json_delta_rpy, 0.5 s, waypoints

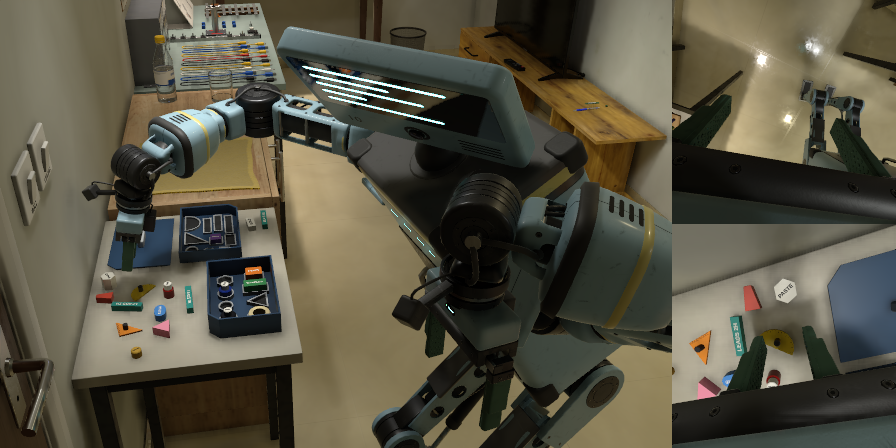R 597 -401 854, 20 -4 -98, -25 -97 -1, 41. L 297 361 1096, 0 0 -100, 0 -100 0, 110. Base. Camera 636 839 1641, -32 -80 -52, -93 37 0

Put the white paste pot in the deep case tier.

{"right": {"position": {"x": 47.1, "y": -22.4, "z": -15.7}, "rotation": {"roll": -1.0, "pitch": -2.8, "yaw": -0.6}}, "left": {"position": {"x": -0.1, "y": 0.1, "z": -0.4}, "rotation": {"roll": -0.1, "pitch": 0.1, "yaw": 0.0}}}
